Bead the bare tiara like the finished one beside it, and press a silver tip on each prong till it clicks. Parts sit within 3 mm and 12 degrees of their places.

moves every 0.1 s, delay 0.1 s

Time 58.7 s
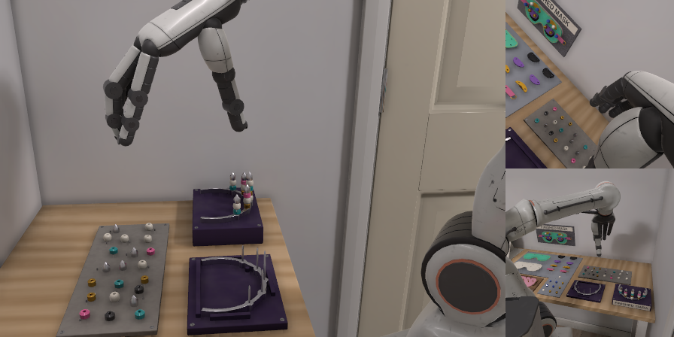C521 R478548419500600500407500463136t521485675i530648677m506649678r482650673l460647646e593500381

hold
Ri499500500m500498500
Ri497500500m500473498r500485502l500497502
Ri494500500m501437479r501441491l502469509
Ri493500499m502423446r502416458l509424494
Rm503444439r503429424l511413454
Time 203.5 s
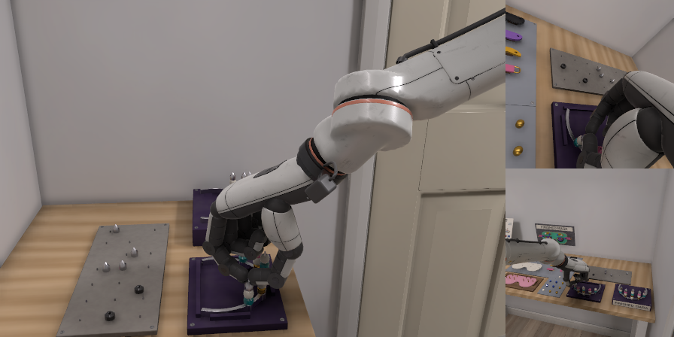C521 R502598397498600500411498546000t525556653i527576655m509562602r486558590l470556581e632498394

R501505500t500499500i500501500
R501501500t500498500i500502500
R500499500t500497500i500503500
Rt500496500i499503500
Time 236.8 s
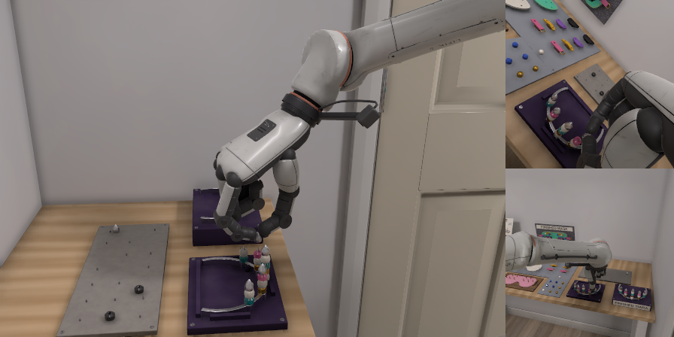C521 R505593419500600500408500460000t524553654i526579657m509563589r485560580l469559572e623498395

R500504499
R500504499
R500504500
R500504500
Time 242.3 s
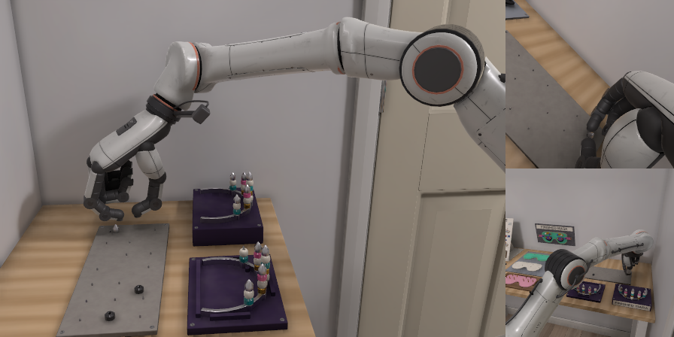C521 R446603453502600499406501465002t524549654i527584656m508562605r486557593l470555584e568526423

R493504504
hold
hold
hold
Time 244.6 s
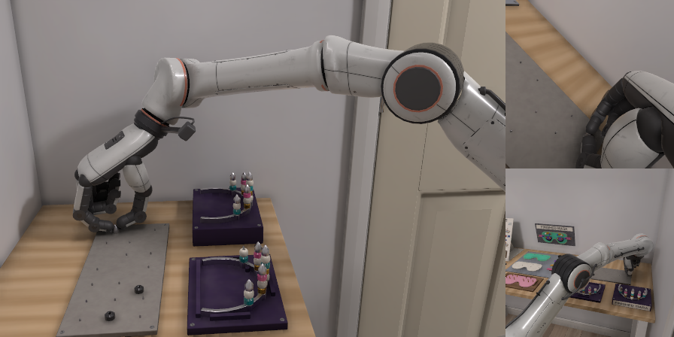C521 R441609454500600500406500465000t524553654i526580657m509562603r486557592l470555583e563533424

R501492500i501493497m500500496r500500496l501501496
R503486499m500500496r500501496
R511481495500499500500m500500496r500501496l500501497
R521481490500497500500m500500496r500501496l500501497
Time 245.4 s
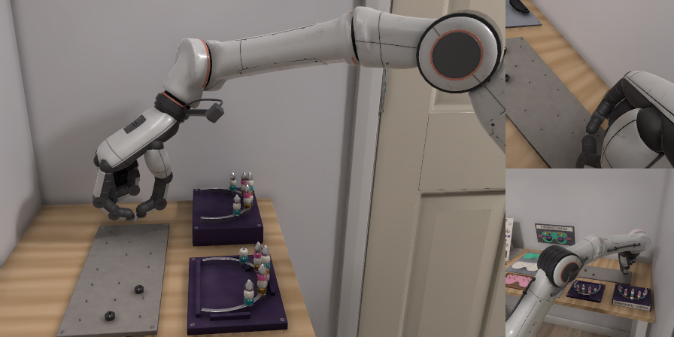C521 R454599447499600500409499459000t524553655i526580657m509562592r486559582l469558574e575519419

R548491476499492498500
R548492475499492498500
R549494475499492498500
R547495476500492498500
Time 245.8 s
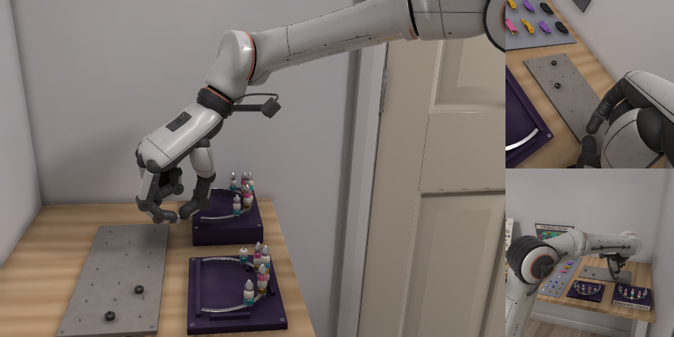C521 R474595437498600500414499449000t524553655i526580657m509563589r485560580l469559572e591507412

R547497477499492498500
R542498479499493498500
R531502485499495498500
R518504491499497498500
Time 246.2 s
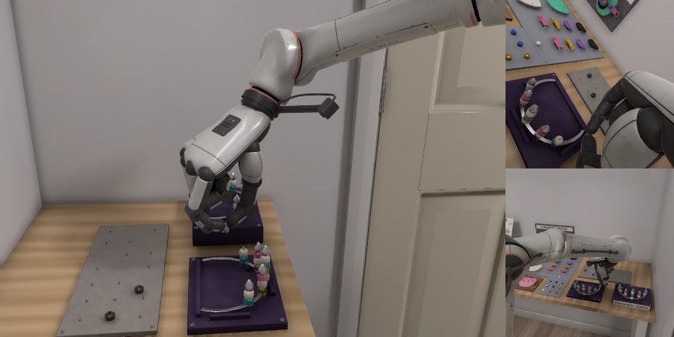C521 R494594427498600501420499440000t524553655i526580657m509563589r485560580l469559572e607500404

R508503496
R502500499500499499500
hold
hold
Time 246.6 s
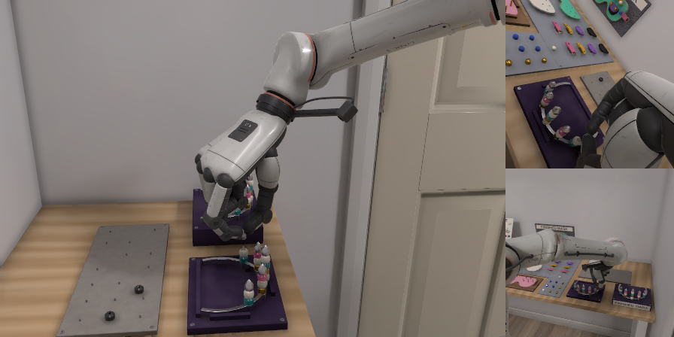C521 R499595424499600500422500438000t524553655i526580657m509563589r485560580l469559572e610500403

hold
hold
R501500499
R502502497
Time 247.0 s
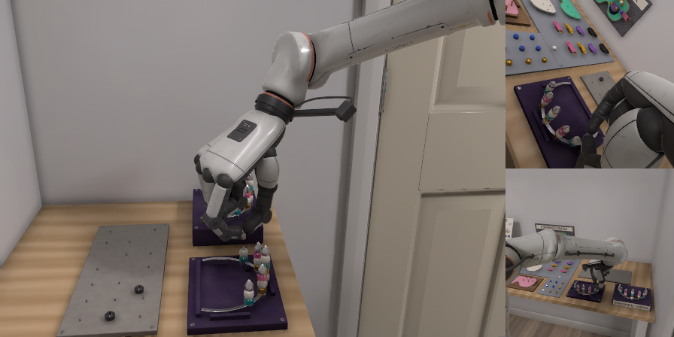C521 R499595424500600500422500438000t524553655i526580657m509563589r485560580l469559572e609500403

R502503496
R502504498
R501504500
R501504500
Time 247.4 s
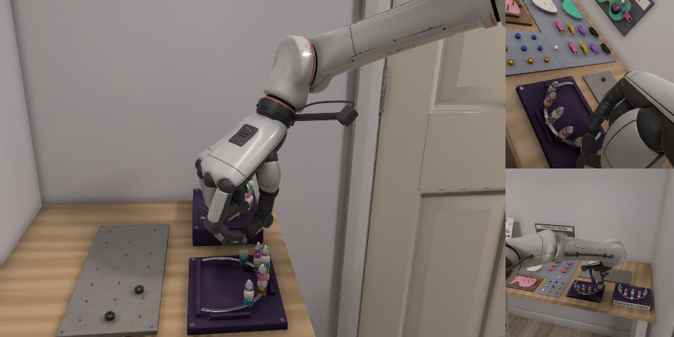C521 R499597423500600500422500438000t524553655i526580657m509563589r485560580l469559572e610500402

R501504500
R500504499
R500502499
hold
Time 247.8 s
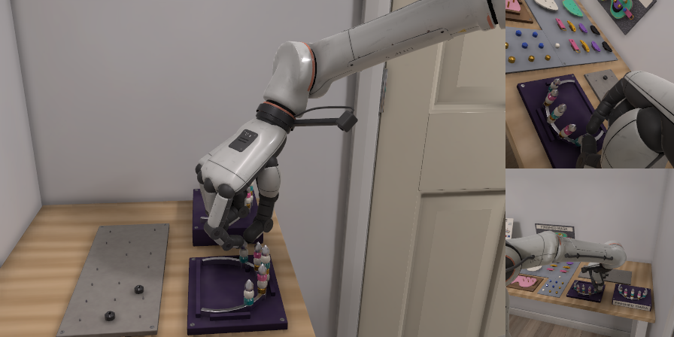C521 R499598424500600500422500438000t524553655i526580657m509563589r485560580l469559572e609500403

R501500500
hold
R500499500
Rt501505498i501496498m500501500
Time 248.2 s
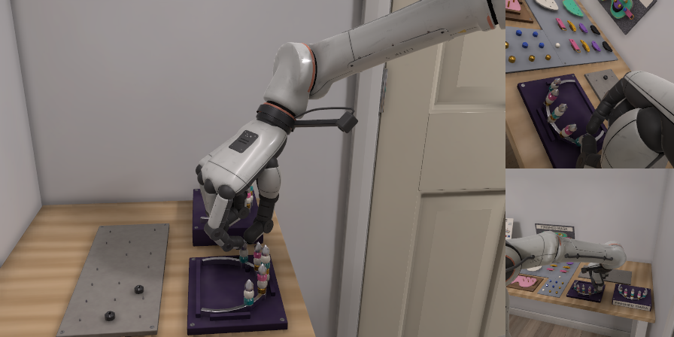C521 R499599423500600500422500438000t524553655i526580657m509563589r485560580l469559572e609500403

Rt500501500i500499500m500501500
R500498500t500499500i500501500m500499500
R500497500t500498500i500502500m500499500
R500496500t500497500i500503500
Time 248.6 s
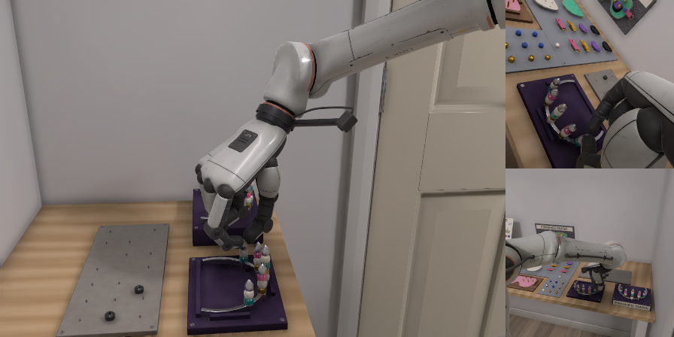C521 R499598424500600500422500438000t524553655i526580657m509563589r485560580l469559572e609500403

R500495500t500497500i499504500m500499505r500499502l501498503
Rt500505500i500495500m499499516r500497514l501496512
Rl501497512
hold
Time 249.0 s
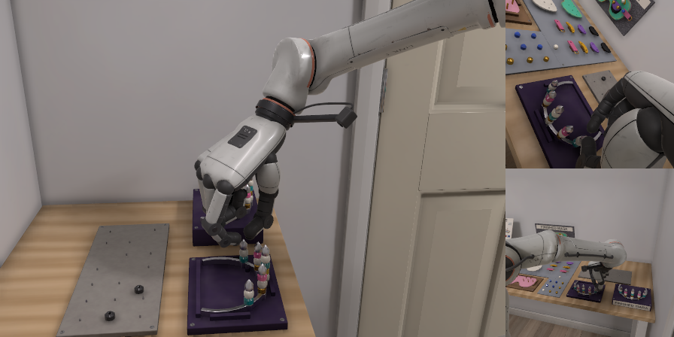C521 R499597424500600500422500438000t524553655i526581657m509561600r486557588l469555580e609500403

Rt500504500i501495499m500501503
R501501499t500499500i500499499
R501504499t501502498i501496497m500501500r500500499l501500499
R501507499m500501498r500500497l501500498
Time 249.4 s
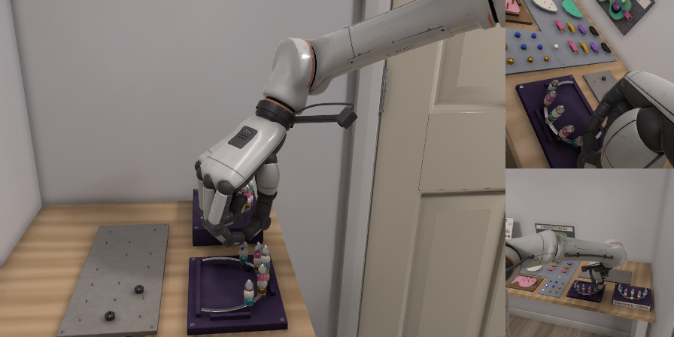C521 R499597424500600500422500438000t524556655i526577657m509561605r485557594l469555585e609500403

R501509499t501504498m500500497l501501497
R502511499i500496500m500500497r500500497
R502514499
R502516499i500496500l500500499
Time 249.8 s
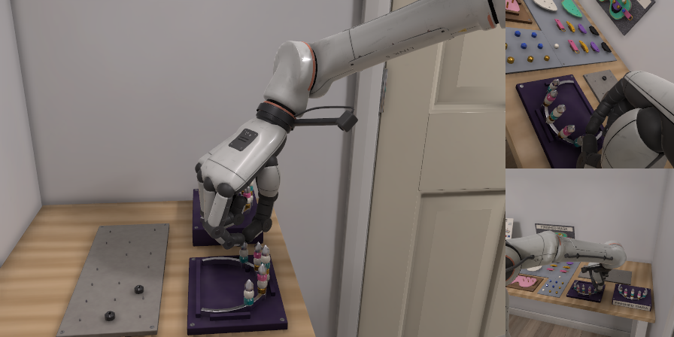C521 R499598423499600500422499438000t524555653i526577655m509562602r486557591l470556582e609500403

hold
hold
R502511499t500504500
R501507499t500502500i500499500
R500503500t500499500i500501500
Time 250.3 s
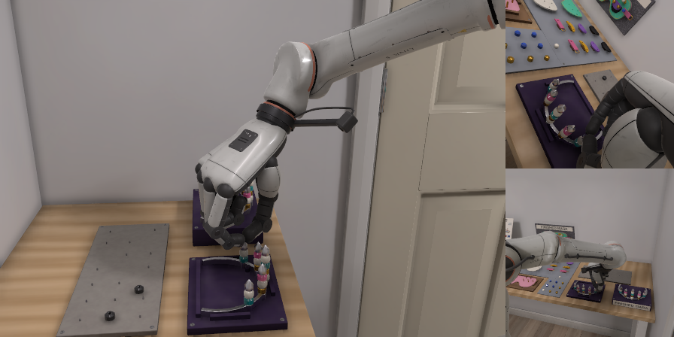C521 R499598423499600500422499438000t524554653i527576655m509562601r486557590l469556581e609500403

R500500500
R500499500t500497500i500502500
R500498500t500497500i499503500
Rt500497501i499505501m500500501r500500501l500500501
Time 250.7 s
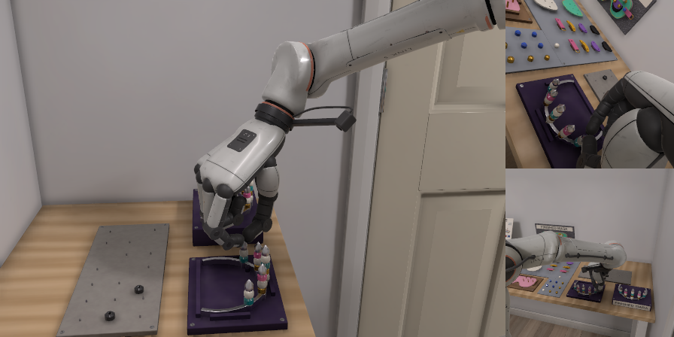C521 R499598424500600500422500438000t524552653i527577655m509562601r486557590l469556581e608500403

Ri499505501m500500503r500500503l500500502
Ri499504501
R501499499t500499501m500500503l501500502
R501498499t500498501i499503501r500500501
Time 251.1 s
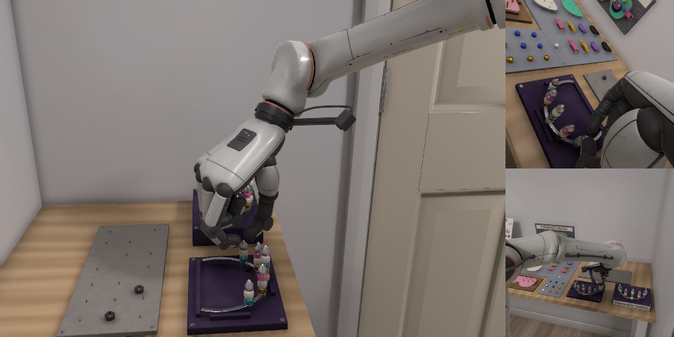C521 R499598424500600500422500438001t524550654i526583656m509562604r486557593l469556583e609500403

R501491500t500492500i499508500r500500501l501499501
R501482501t500486502i498513500
R505468504500496500500t499486501i498513500
R509458507500491500500i499509500
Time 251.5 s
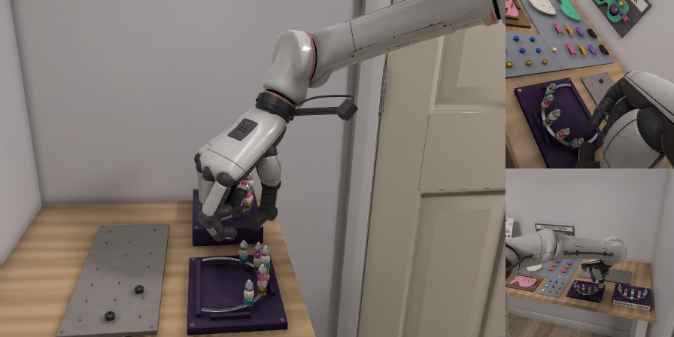C521 R499593424500600500422500437016t524540656i524593656m509562605r486557594l470555584e610500402

R514458512500487499500t500496499
R517466515500485499500t500499499
R513481513499487499500
R508492508499491498500
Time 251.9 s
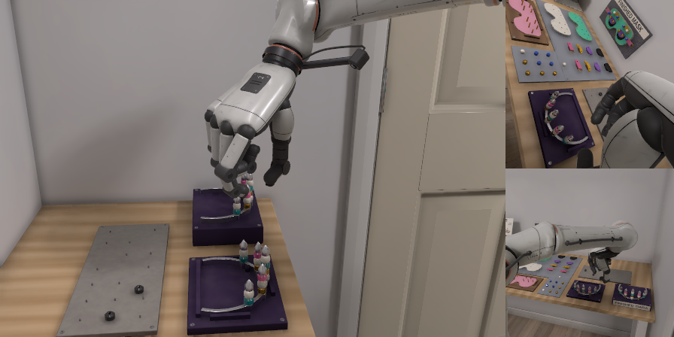C521 R505576429498600501436499423026t523533655i524599656m509562605r486557594l470555584e611499403

R504499503500496498500
hold
hold
hold
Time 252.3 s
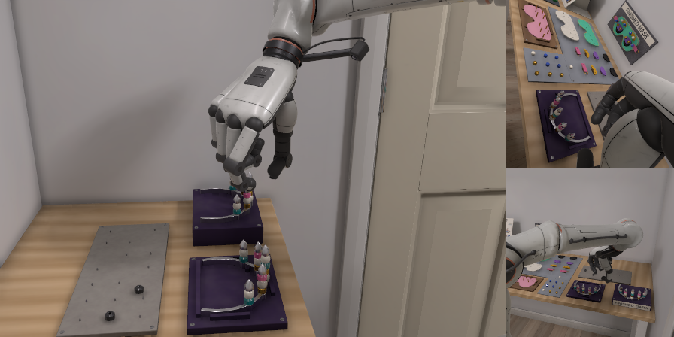C521 R506576430500600500440500420026t523534655i524600656m509562605r486557594l470555584e609500405

R501500500
hold
R501501500
hold
hold
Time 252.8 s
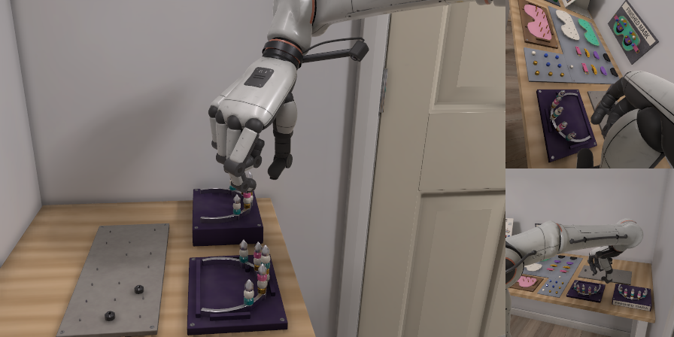C521 R506576430500600500440500420026t523534655i524600656m509562605r486557594l470555584e609500405

hold
hold
hold
hold
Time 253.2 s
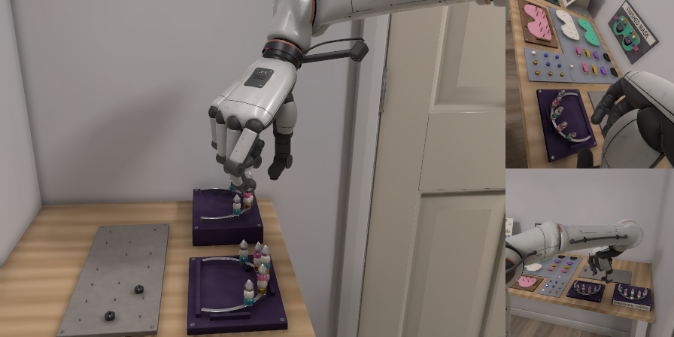C521 R506576430500600500440500420026t523534655i524600656m509562605r486557594l470555584e609500405

hold
hold
hold
hold
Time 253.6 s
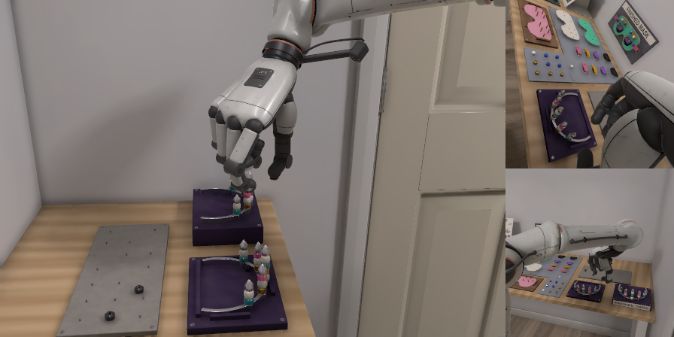C521 R506576430500600500440500420026t523534655i524600656m509562605r486557594l470555584e609500405

done
